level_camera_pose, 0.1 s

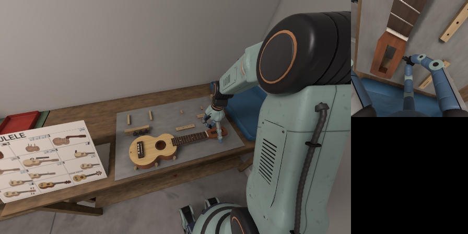R 199 586 428, 1 100 1, -22 -1 98, 81, tips 0 -118 122, 13 4 148, -13 5 148. Base. Camera 667, 0 77 64, 100 0 0
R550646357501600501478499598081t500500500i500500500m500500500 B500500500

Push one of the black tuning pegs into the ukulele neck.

R550647355501600501478499598066i491499497m509498496
